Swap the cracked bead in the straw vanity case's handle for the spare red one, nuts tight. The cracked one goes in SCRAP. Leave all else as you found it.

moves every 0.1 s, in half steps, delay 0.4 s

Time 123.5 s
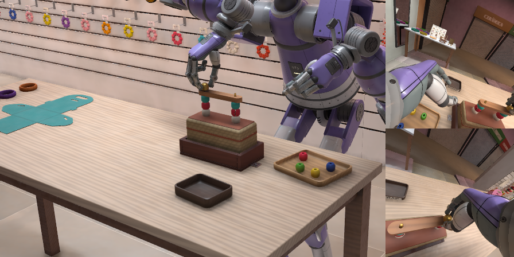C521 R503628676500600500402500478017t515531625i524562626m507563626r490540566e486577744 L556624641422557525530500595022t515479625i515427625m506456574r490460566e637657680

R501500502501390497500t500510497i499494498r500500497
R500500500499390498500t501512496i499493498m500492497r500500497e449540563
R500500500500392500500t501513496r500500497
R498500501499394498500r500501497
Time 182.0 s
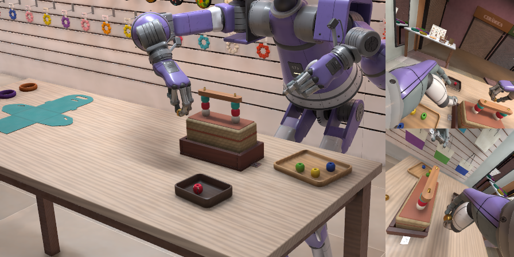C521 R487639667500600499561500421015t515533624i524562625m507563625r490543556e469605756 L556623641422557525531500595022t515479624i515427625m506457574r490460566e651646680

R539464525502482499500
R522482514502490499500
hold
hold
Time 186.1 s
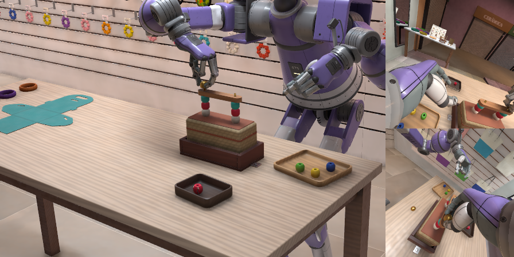C521 R502628676500600500580500440015t515533624i524561625m507563625r490543556e469600757 L556623641422557525531500595022t515479624i515427625m506457574r490460566e651647680

hold
R500502500
R500504500
R500508500
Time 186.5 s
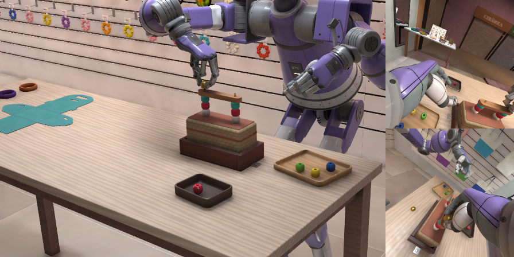C521 R502628676500600500580500440015t515533624i524561625m507563625r490543556e469600757 L556623641422557525531500595022t515479624i515427625m506457574r490460566e651647680

R500508500
R500506500
Rt502514496m499494498
hold
hold
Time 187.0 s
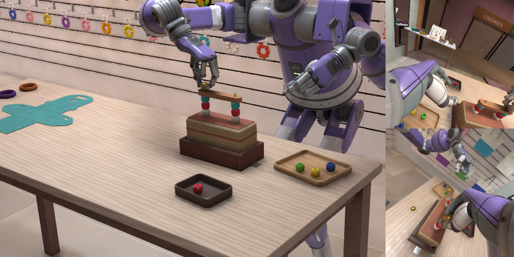C521 R502629676500600500580500440015t515533624i524561625m507562625r490543556e469601757 L556623641422557525531500595022t515479624i515427625m506457574r490460566e651647680

R500502500500524500500
R500502500500552500500t502515495i498493498
R500502500500576500500e481476543
R500500500500592500500
R500500500500600500500
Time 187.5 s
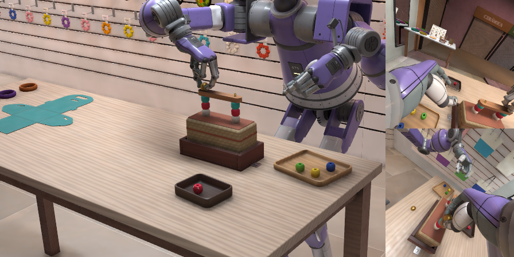C521 R502629676500600500580500440014t516533624i524561625m506562625r490543556e469601757 L556623641422557525531500595022t515479624i515427625m506457574r490460566e651647680

R502500499499602498500e505450511
R502500499499606498500
R502500499500610500500t500515495
R502498499500612500500
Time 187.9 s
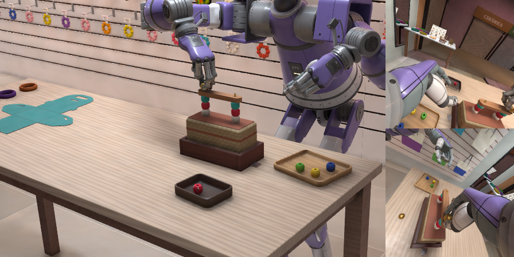C521 R502629676499600500532500405014t516533624i523562625m506562625r490543556e465594766 L556623641422557525531500595022t515479624i515427625m506457574r490460566e651647680

R502498499500612500500e557460430
R501498497500612500500
R502498499500610500500t501514496e569480423
R502498499500582500500t500507498i500497499m500497499
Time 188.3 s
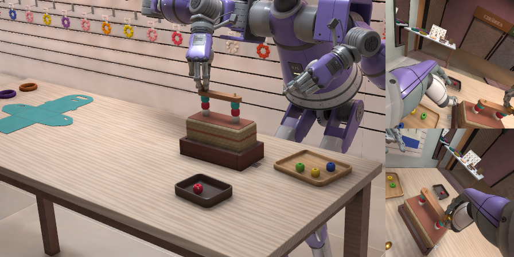C521 R502629676500600500465500406014t516533624i523562625m506562625r490543556e469587762 L556623641422557525531500595022t515479624i515427625m506457574r490460566e651647680

R502498499500544500500t501500500i500501500m500499500e534482474
R500498500500498500500t500499500m500501500
R500498500500460500500t500499500i500502500m500502500
R500500500500428500500t500498500i500502500
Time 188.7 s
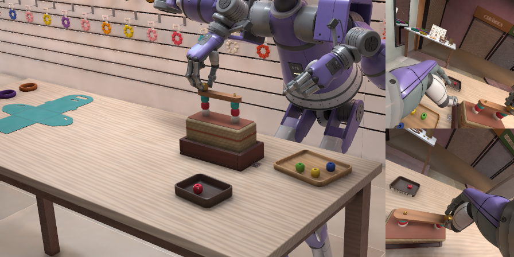C521 R503629676500600499405500469015t515533624i523562625m506563625r490543556e484580745 L556623641422557525530500595022t515479624i515427625m506457574r490460566e651646680

R499500503500402500500t500497500i500503500m500503500e440514568
R499500503500392500500t500494500i500504500m500505500r500499504
R499500503499388498500m500503500r500499505
R498500501499388498500i500502500r500499505e451544562
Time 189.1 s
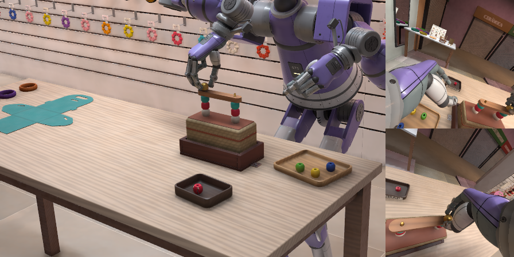C521 R503629676500600500408500460019t515531624i524564625m506565625r490543556e480579749 L556623641422557525531500595022t515479624i515427625m506457574r490460566e651647680

R497500499499390498500r500499505
R497500499499396498500r500499505
R497502499499398498500r500499504
R499500498499396498500t500504500i500496500m500496500
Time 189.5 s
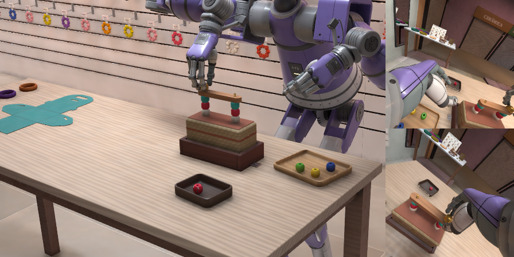C521 R503629676500600500463500407029t515525624i524568625m506569625r490542560e468586764 L556623641422557525531500595022t515479624i515427625m506457574r490460566e651647680

R499500498500394500500t500510500i500490500m500490500
R499500498500402500500t500503500i500498500m500499500
R502500499499438498500i500499500m500499500
R500500500500484500500t500503499i500497499m500497499
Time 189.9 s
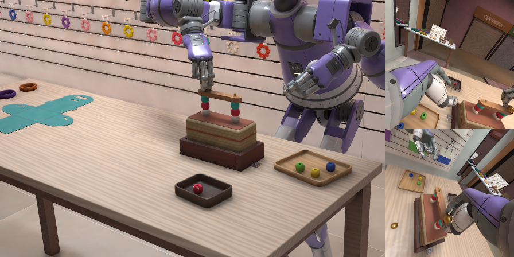C521 R502629676500600500538500407029t515525624i524568625m506569625r490540565e465596765 L556623641422557525531500595022t515479624i515427625m506457574r490460566e651647680

R498500501501526502500t500510497i499493498m500493498r500500498
R500500500501558502500t501515496i499492498m500492497r500500497
R500500500498584501500t501516496i499492498m500492497r500500497e478470551
R501500502498598501500r500500497
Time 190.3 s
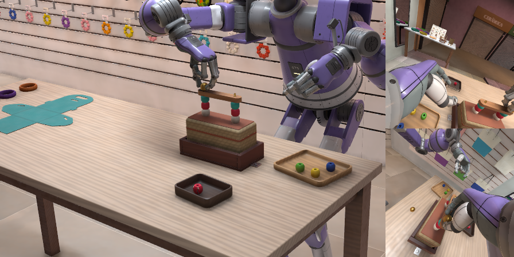C521 R502629676501600500581499441021t515529624i524563626m506564626r490540566e469601757 L556624641422557525530500595022t515479624i515427625m506457574r490460566e651647680

R501500502500602500500r500500497
R502500499499600498500r500500497
R502500499500606500500t502514496r500500497e522444482
R502500499500610500500
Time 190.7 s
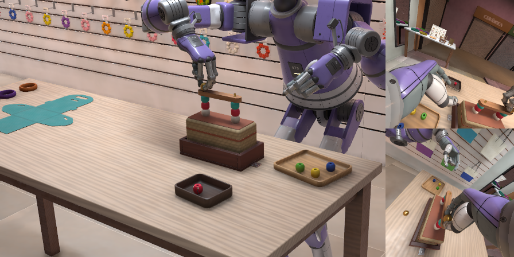C521 R502629676500600500545500411014t515532624i524560625m506561625r490540563e465595765 L556623641422557525531500595022t515479624i515427625m506457574r490460566e651647680

R504500498500614500500r500501498
R504500498500614500500
R502500499500612500500e567472422
R502500499500608500500t503512496i498494498m500494497r500501499
